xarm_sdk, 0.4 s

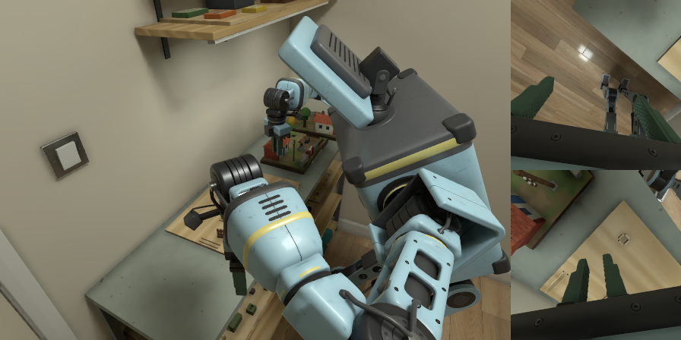R 363 -320 143, -1 -1 -100, -56 83 0, 21. L 408 301 244, -1 0 -100, 0 -100 0, 110. Base. Camera 330 702 741, 10 -82 -56, -100 -9 -4
right.set_servo_cartesian([363.3, -320.1, 142.6, -179.8, -0.8, -146.0])
right.set_gripper_position(159)
left.set_servo_cartesian([408.0, 301.2, 244.4, -179.8, 0.4, 0.1])
left.set_gripper_position(850)
base.move(0.0, 0.0, 0.0)

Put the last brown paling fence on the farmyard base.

right.set_servo_cartesian([404.0, -231.1, 122.4, -179.6, -0.3, -156.3])
right.set_gripper_position(136)
left.set_servo_cartesian([408.0, 301.2, 244.3, -179.8, 0.4, 0.1])
base.move(0.1, 0.1, 0.0)
